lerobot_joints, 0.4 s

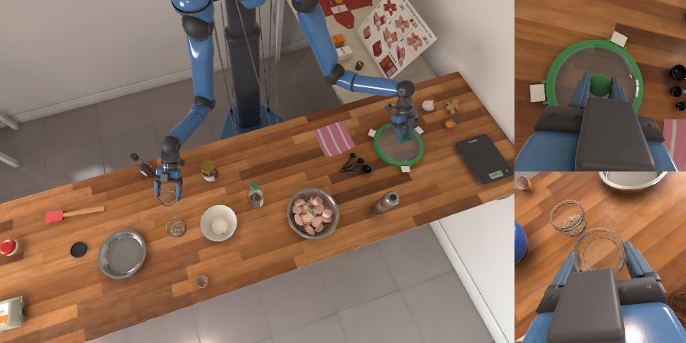R joints 37 11 106 6 -65 -7, 556 -543 58, 69 -39 -62, -49 -87 0, 82. L joints 37 29 87 23 -81 -33, 630 525 66, 65 1 -76, 1 -100 0, 37. Torso joints 672. Base. Camera 1026 -277 1214, -37 10 -92, 31 95 -2
{"right_j1.pos": 36.7, "right_j2.pos": 10.6, "right_j3.pos": 106.2, "right_j4.pos": 6.4, "right_j5.pos": -65.1, "right_j6.pos": -7.3, "right_grip.pos": 87, "left_j1.pos": 37.2, "left_j2.pos": 28.5, "left_j3.pos": 86.6, "left_j4.pos": 22.9, "left_j5.pos": -81.4, "left_j6.pos": -33.1, "left_grip.pos": 39, "t1.pos": 671.6, "forward.pos": 0.0, "left.pos": 0.0, "turn_left.pos": 0.0}

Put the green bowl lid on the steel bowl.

{"right_j1.pos": 36.6, "right_j2.pos": 9.0, "right_j3.pos": 101.9, "right_j4.pos": 6.4, "right_j5.pos": -59.2, "right_j6.pos": -7.7, "right_grip.pos": 100, "left_j1.pos": 37.1, "left_j2.pos": 28.5, "left_j3.pos": 86.4, "left_j4.pos": 22.7, "left_j5.pos": -81.3, "left_j6.pos": -33.1, "left_grip.pos": 29, "t1.pos": 671.5, "forward.pos": 0.0, "left.pos": -0.1, "turn_left.pos": 0.0}
